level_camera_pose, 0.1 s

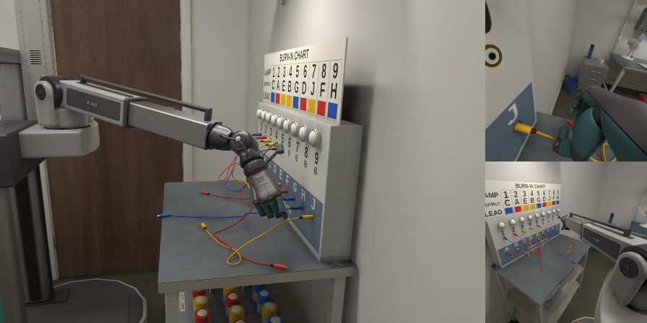R 120 357 872, 47 88 2, 4 1 -100, 7, tips 18 29 104, 18 67 106, 6 36 86, -8 31 78, -18 33 70. Base. Camera 469, 1 23 97, 100 -2 0
R530589468547588502504501400007t500500500i500500500m500500500r500500500l500500500 B500500500

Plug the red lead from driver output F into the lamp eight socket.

R527596456549587496491500400007t499500500r500500499
